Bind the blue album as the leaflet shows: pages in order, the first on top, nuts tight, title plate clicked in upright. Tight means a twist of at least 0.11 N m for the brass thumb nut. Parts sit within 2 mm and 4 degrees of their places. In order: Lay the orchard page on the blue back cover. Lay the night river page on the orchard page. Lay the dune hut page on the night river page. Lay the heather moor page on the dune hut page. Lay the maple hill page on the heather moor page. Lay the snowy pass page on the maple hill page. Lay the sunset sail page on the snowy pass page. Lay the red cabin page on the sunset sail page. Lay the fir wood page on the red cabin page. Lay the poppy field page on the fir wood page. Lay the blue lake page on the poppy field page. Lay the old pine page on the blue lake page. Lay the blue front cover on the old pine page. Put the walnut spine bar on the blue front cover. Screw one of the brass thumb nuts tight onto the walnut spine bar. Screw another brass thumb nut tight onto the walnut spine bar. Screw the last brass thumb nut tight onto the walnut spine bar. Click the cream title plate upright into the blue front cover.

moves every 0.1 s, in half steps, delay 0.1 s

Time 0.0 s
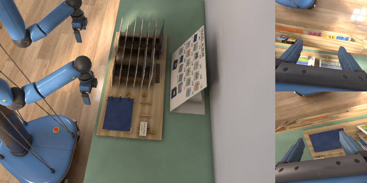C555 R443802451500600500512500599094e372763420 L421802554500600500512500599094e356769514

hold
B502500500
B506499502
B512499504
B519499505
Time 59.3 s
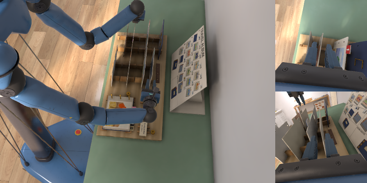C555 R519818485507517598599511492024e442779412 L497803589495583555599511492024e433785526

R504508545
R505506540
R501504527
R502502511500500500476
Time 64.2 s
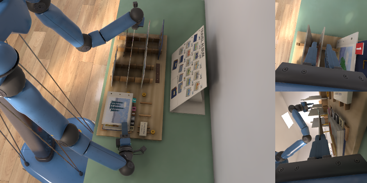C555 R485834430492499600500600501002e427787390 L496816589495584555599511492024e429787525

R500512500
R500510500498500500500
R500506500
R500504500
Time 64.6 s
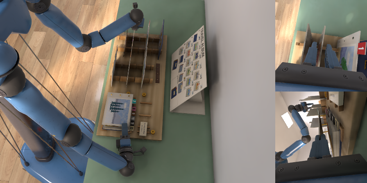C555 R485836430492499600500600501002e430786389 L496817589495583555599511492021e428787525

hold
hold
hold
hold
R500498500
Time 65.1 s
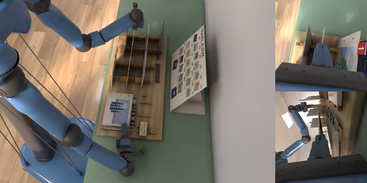C555 R485836430492499600500600501002e431785389 L496817589495584555599511492002e428787525

R500494500
R500494500
R500496498
R502500498
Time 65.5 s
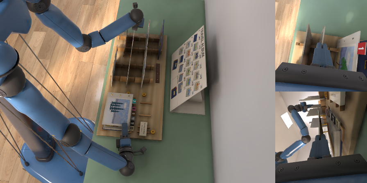C555 R485836430492500600500600500002e429786389 L496817589495584555599511492002e428787525

R502504500
R500504500
R498504500
hold
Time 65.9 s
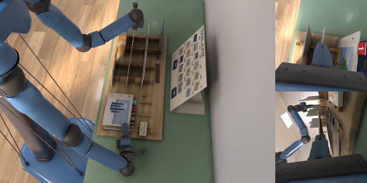C555 R485836429492500600500600500002e430786389 L496817589495583555599511492002e428787525

R500500500
hold
hold
R500500500498500502500 L500488500
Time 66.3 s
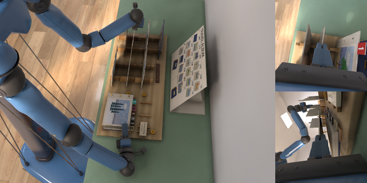C555 R485837429492501600500600499002e431785389 L496817589495583555599511492002e428787525

R500502500494500501500 L502474498
R500506500492500501500 L502456498500500498500
R498508500490500500512 L500440500499500494500
R500504502492500501500 L496426501499500484500
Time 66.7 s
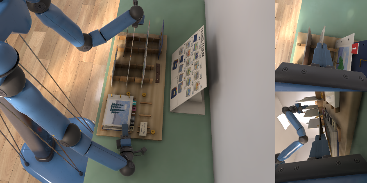C555 R485838429492505600500600495002e429786389 L497811588496583555599511491002e430787525

R500502502494500501500 L492418501498500475500
L487418502497500471500
L484422501496498467500
L484426501496498465500
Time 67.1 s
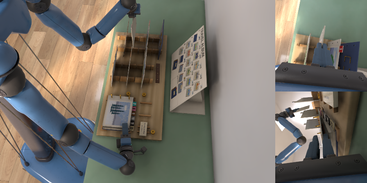C555 R485838430492510599499600490014e427787390 L495794589510584554599493491002e428787526

R500500498 L484430499496500465500
R499500494 L490440486496502467500
R499500486 L498452465497504471500
R497500473 L508468434498506479500
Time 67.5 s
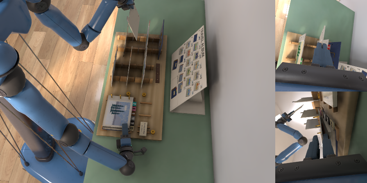C555 R485838429492510599499600490014e427787390 L492778586535579551593464491002e424788528

R497498463 L519484408499508486500
R497492463 L527498385498512491500
R497482471501500496510 L532504368497514493500
R499462492498500487500 L536506358499514494500
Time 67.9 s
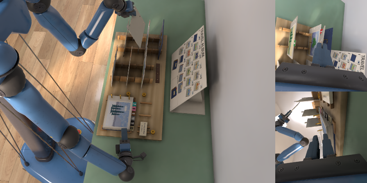C555 R485837421492510599500600490014e428786387 L497775564547575547588455485002e421791520

R503440515495502475500 L537506356499514494500
R504424531491502462500 L533506364497514493500
R505414540491500452500 L529506373497514493500
R507410550489500439500 L529504385497512495500
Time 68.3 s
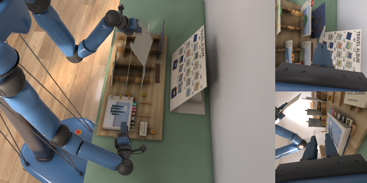C555 R485823425496517599523596485024e417791391 L505776533555573542584450477002e418792510

R512412559487502428500 L527504397497510495500
R514420566486502420500 L522504423498508498500
R516428570486500412500 L513502450498506498500
R515432572484500410500 L507500475
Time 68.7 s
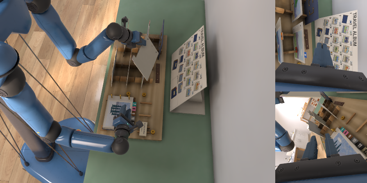C555 R488805438509527596570567475024e405794397 L510777513559572537580448472002e420792503

R515432572484502410500
R516434570484502412500
R514436566485502416500
R513440559486502422500 L500500500
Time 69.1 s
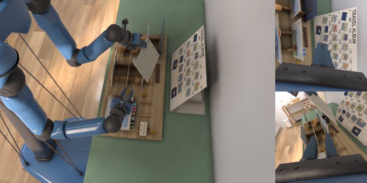C555 R491791454528526592595504470024e398795401 L510777511560571536580447472002e420792503

R513446553486502430500
R510454545490502441500
R506462536492502454500
R504476523495500471500
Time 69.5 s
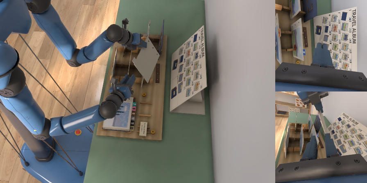C555 R494780464539518590587460470024e395796402 L510777511560571536580447472002e420792503

R502488511499500486500
R501494504
hold
R500500500500500500500
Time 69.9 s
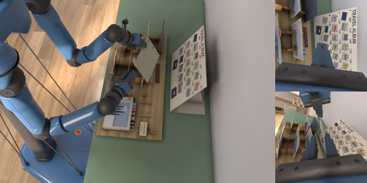C555 R494777467542515589580447471024e395796402 L510777511560571536580447472002e420792503

hold
hold
R503500507
R509502518
R517504530
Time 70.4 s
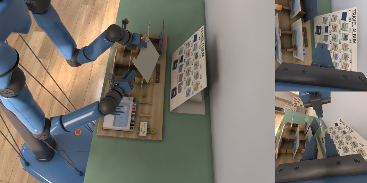C555 R494777468542515589580447471024e395796402 L510777511560571536580447472002e420792503

R521508540
R523506543
R521506540
R515504529
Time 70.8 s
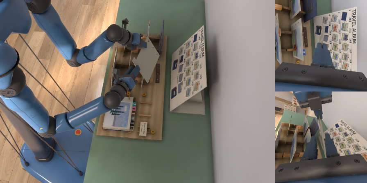C555 R499779477542515589580447471024e401795404 L510777511560571536580447472002e420792503

R509504516500500500476
R503500507
hold
hold
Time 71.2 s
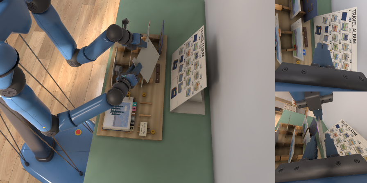C555 R501779481542515589580447471024e404795405 L510777511560571536580447472002e420792503

hold
R500500500
L500500500500500500522
hold
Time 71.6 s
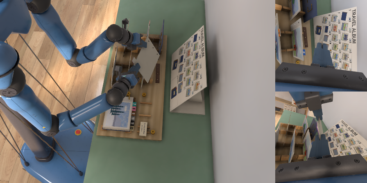C555 R501779480542515590580447471002e404795405 L511777511560571536580447471002e420792503

hold
hold
hold
hold
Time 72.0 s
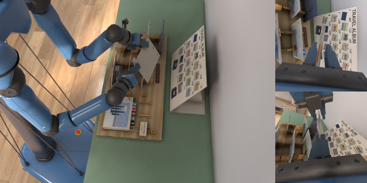C555 R501779480542515589580447471002e404795405 L511777511560571536580447471024e420792503

hold
L497492508
R499500496 L495484515
R492500478 L495478526
R484498456 L494472533
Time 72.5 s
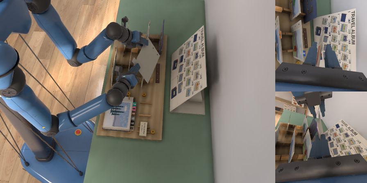C555 R501780479542515589580447471002e403795405 L510775513560571536580447471024e421791503

R474496430 L490478543
R468498411501500504500 L487492550
R464498398503498515500 L482512564
R463496390507498528500 L479532580
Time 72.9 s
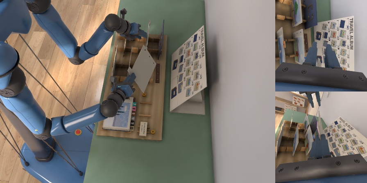C555 R495779462542516590581450471002e396796402 L508772524560571536580447471024e422791506

R471498393510498543500 L476546599502498502500
R479502403512496555500 L471554615503498507500
R494512424516494566500 L467560624505494517500
R508524447518494577500 L462564629506488532500
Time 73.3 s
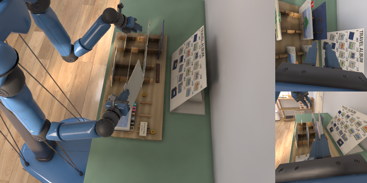C555 R489779442535521591593477470002e395796400 L502781544558573537581449472024e412794512

R517542464519494583500 L460566631510482543500
R520558477519494587500 L458562629513480551500
R515574484519494587500 L459554612513480553500
R506586487519494587500 L464544597513480551500
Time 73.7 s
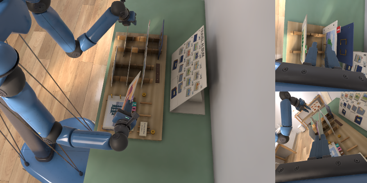C555 R492790432513522597585548478002e408794396 L492797576524584548597483481024e416792519

R496596489519494585500 L471530572511484541500
R487600492518494581500 L481516545507488528500
R480598496515494572500 L490506523505494515500
R474592499513496563500 L497500508503498507500
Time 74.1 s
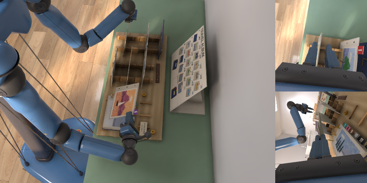C555 R491812430496510599539592492002e417792393 L487803590496584554599510491024e424789525

R471580501509496552500
R475568502507498540500
R484550501504498525500
R492530501502498511500
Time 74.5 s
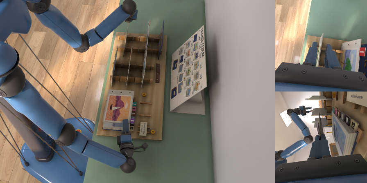C555 R486829430492501600503600500002e423789391 L487803590495583555599512491024e425788525

R498514502500500502500
R498508502
R498502500500500500500 L498500500
hold
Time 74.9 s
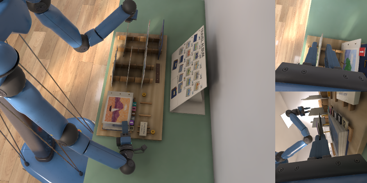C555 R485832431491500600500600500002e426788391 L487803590495583555599512491024e425788525

hold
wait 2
R500500498
R500502498
R500504498
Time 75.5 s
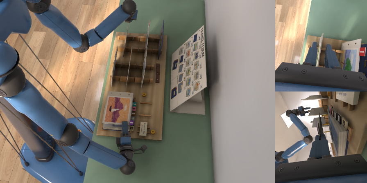C555 R485832430491500600500600500002e426788390 L487803590495583555599512491024e425788525

R500506500
R500508500
R498512500
R498512500
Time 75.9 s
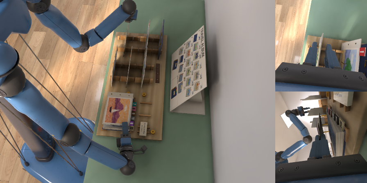C555 R485834430491500600500600500002e428787390 L487803590495583555599512491024e425788525

R500510500
R500506500
R500504500
hold
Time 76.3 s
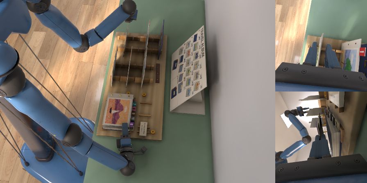C555 R485836430491500600500600500002e431785389 L487803590495583555599512491024e425788525

hold
hold
R498500500498500502500
R498502500494500501500
R500504502490500500500
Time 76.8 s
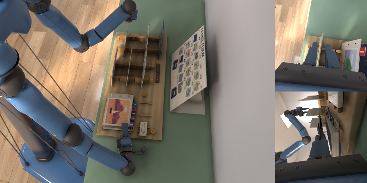C555 R485837430491501600500600499002e431785389 L487803590495583555599512491024e425788525

R500504502487500502512
R500502500492500501500
R500500500496500499500
R500500500
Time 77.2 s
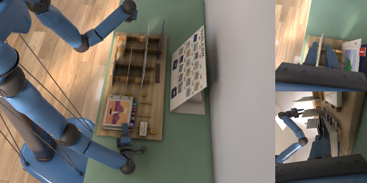C555 R485837430491509599500600491002e426788390 L487803590495583555599512491024e425788525

hold
hold
hold
R499498492
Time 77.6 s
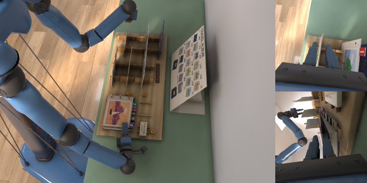C555 R485838430491510599500600490014e426788391 L487803590495583555599512491024e425788525

R497498481
R498500469
R497498463
R498490469
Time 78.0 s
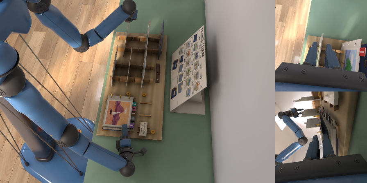C555 R485838427491510599500600490014e427787389 L487803590495583555599512491024e425788525

R499480484499500494510
R509464518498498477500
R521450553499498461500
R531444585498498445500
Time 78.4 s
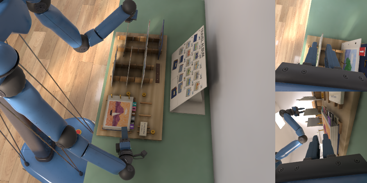C555 R486833424492511599508599489014e424788389 L487803590495583555599512491024e425788525

R540442605499496431500
R547450619498496420500
R550462627499496414500
R550476627499496414500
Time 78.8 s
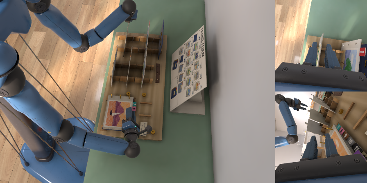C555 R494821446496516599556582489024e420791397 L486803590495583555599512491024e425788525

R551488623497498416500
R543494610498498424500
R536494592497498436500
R527496564498500455500
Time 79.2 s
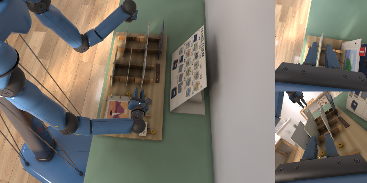C555 R504817473503518598594534491024e425789405 L487803590495583555599512491024e425788525

R517498538499500473500
R507500518500500488500
hold
hold
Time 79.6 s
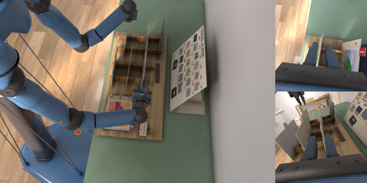C555 R508817483506517598599511492024e428787409 L487803590495583555599512491024e425788525

hold
R502502511
R502504523
R503506537
